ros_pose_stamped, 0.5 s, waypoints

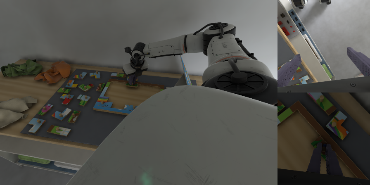R 465 -587 56, 31 -17 -93, -49 -87 0, 12. L 435 73 301, 0 0 -100, 0 100 0, 128. Base. Head -60 44. Camera 112 -71 572, 36 -62 -70, -86 -51 0
right_pose: {position: {x: 0.4645, y: -0.5867, z: 0.0558}, orientation: {x: 0.951, y: -0.251, z: 0.176, w: 0.045}}
right_gripper: {position: 0.0120}
left_pose: {position: {x: 0.4351, y: 0.0725, z: 0.3014}, orientation: {x: -0.001, y: 1.000, z: 0.000, w: 0.000}}
left_gripper: {position: 0.1280}
base: {forward: 0.0000, left: 0.0000, turn_left: 0.000}
head: {pan: -1.039, tilt: 0.774}

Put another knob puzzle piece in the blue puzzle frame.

right_pose: {position: {x: 0.4647, y: -0.5879, z: 0.0455}, orientation: {x: 0.951, y: -0.251, z: 0.176, w: 0.045}}
right_gripper: {position: 0.0000}
